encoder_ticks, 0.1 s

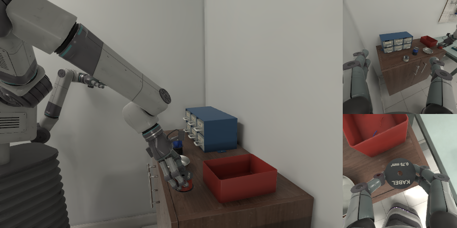R joints 51 132 -75 120 -110 40 -12, 279 -682 63, 21 -45 -87, -91 -42 0, 44, tips 0 -31 145, 12 30 146, -12 31 146. L joints 40 4 -21 132 54 -81 79, 548 -36 318, 35 -90 -27, -93 -36 -2, 126, tips 0 75 145, 12 -74 147, -12 -74 147. Torso joints 195. Camera -167 -975 376, 79 57 -21, 57 -82 -5
2625,3547,1191,3415,801,2504,1912,44,0,-31,145,12,30,146,-12,31,146,2500,2098,1812,3544,2665,1123,2950,126,0,75,145,12,-74,147,-12,-74,147,195

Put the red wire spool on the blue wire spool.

2635,3541,1251,3446,827,2544,1871,30,0,-18,142,12,21,144,-12,20,144,2500,2098,1812,3543,2665,1124,2949,126,0,75,145,12,-74,147,-12,-74,147,195
